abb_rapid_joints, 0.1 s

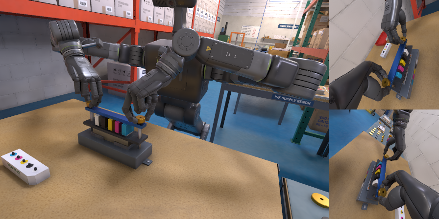R joints 110 47 -86 104 111 -64 -20, 485 -105 943, 1 0 -100, 25 97 0, 19, tips 15 29 124, 23 64 125, 6 63 125, -10 41 58, -22 40 53. L joints 109 45 -82 115 82 -68 33, 487 85 943, 0 0 -100, -76 65 0, 20, tips 15 -30 124, 24 -65 125, 6 -65 125, -10 -41 58, -21 -40 52. Torso joints 174. Base. Camera 884 333 1161, -84 -38 -38, -44 89 9
T_ROB_R: MoveAbsJ [110.0,47.1,-85.9,103.7,110.6,-64.1,-19.6], vmax, fine, tool0;
T_ROB_R: g_MoveTo 19.4;
T_ROB_R: Set_thumb [15.1,29.2,124.0];
T_ROB_R: Set_index [23.4,63.7,125.1];
T_ROB_R: Set_middle [5.7,63.5,124.7];
T_ROB_R: Set_ring [-9.8,40.6,58.0];
T_ROB_R: Set_little [-21.5,40.2,52.6];
T_ROB_L: MoveAbsJ [108.8,44.7,-82.5,114.9,82.0,-68.2,33.0], vmax, fine, tool0;
T_ROB_L: g_MoveTo 20.1;
T_ROB_L: Set_thumb [15.3,-29.8,123.9];
T_ROB_L: Set_index [23.5,-64.9,124.8];
T_ROB_L: Set_middle [5.8,-65.0,124.7];
T_ROB_L: Set_ring [-10.0,-40.8,57.7];
T_ROB_L: Set_little [-21.4,-39.9,52.1];
Set_torso [174.3];
Set_base [0.0,0.0,0.0];

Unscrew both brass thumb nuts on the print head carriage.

T_ROB_R: MoveAbsJ [105.5,40.1,-80.8,90.4,123.1,-79.4,-51.7], vmax, fine, tool0;
T_ROB_R: g_MoveTo 4.8;
T_ROB_R: Set_thumb [14.1,50.3,117.0];
T_ROB_R: Set_index [21.7,53.1,121.9];
T_ROB_R: Set_middle [5.6,54.0,121.2];
T_ROB_R: Set_ring [-9.9,41.2,57.0];
T_ROB_R: Set_little [-21.4,40.8,51.5];
T_ROB_L: MoveAbsJ [111.0,38.8,-83.7,118.4,69.6,-83.5,68.1], vmax, fine, tool0;
T_ROB_L: g_MoveTo 5.2;
T_ROB_L: Set_thumb [17.2,-49.8,117.4];
T_ROB_L: Set_index [22.5,-55.4,122.3];
T_ROB_L: Set_middle [5.8,-56.5,121.2];
T_ROB_L: Set_ring [-9.9,-41.8,56.3];
T_ROB_L: Set_little [-21.1,-40.4,51.5];
Set_base [-0.1,-0.1,0.0];
